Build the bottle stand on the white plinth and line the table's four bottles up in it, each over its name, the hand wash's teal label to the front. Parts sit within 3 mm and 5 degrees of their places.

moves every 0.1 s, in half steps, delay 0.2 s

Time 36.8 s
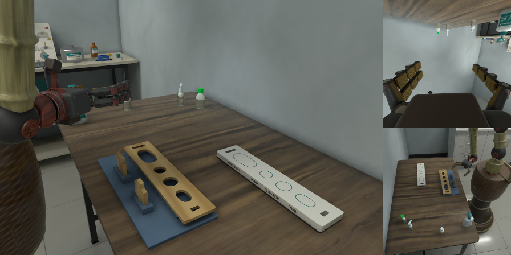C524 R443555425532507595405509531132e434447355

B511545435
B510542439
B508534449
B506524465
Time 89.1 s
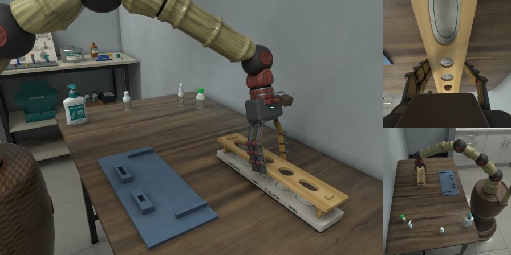C524 R557602412519593470584501555088e449494414

R496500501
R496502499
hold
hold
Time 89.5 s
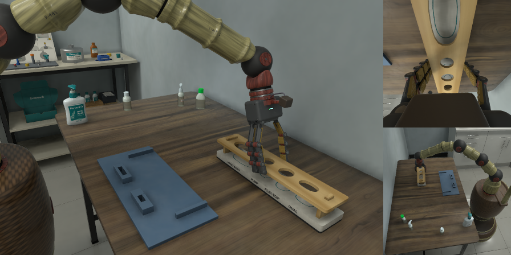C524 R558602412520593470584500555088e449494414

R498496500500500500500
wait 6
R496494501
R496496501500500500514
hold
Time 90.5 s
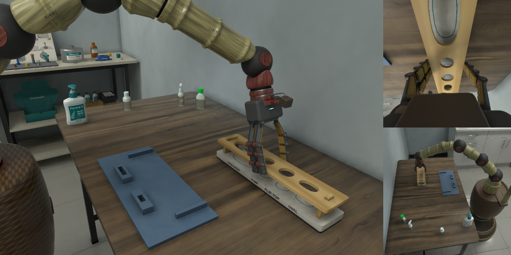C524 R558602412520593470584500555088e449494414

hold
hold
hold
hold
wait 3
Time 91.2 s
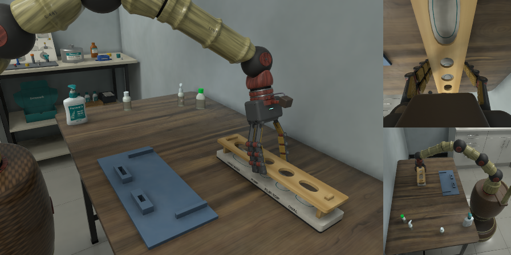C524 R557602412520593470584500555090e449494414

hold
R498490500
R498474498
R495452503502502500460
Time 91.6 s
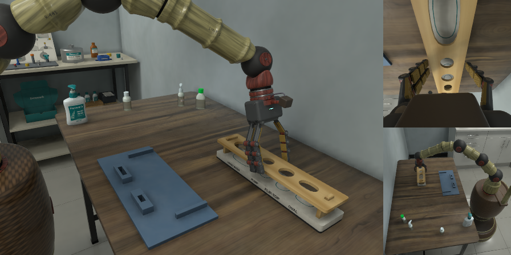C524 R557602412520593470584500555102e449494414

R488434521505508495460
R481428543508516488460
R471438570511522483500
R463452590512524481460
